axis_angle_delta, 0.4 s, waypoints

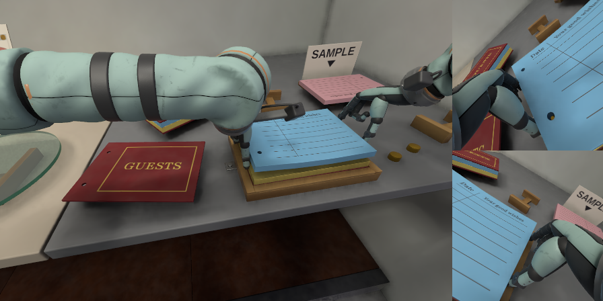R 688 -211 64, -8 33 -94, 97 24 0, 48, tips 8 -1 104, 11 84 105, 5 36 61. L 626 19 48, 4 -13 -99, -96 -28 0, 50, tips 10 4 105, 11 -82 106, 5 -36 61. Base. Head 6 16. Camera 297 8 311, 77 10 -63, 10 -99 -4

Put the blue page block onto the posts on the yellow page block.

right position: 0.0 0.3 -0.5; rotation: 0.77 -0.06 0.63 0.4; gripper: 4.9; thumb: 0.4 -0.1 0.0; index: 0.2 0.1 0.0; middle: -0.1 0.0 0.1
left position: 0.0 -0.1 -0.3; rotation: 0.97 0.23 -0.09 2.6; gripper: 5.0; thumb: 0.3 -0.1 0.0; index: 0.2 -0.1 0.0; middle: 0.0 0.0 0.0
base: 0.0 0.0 0.0
head: 0.1 0.2
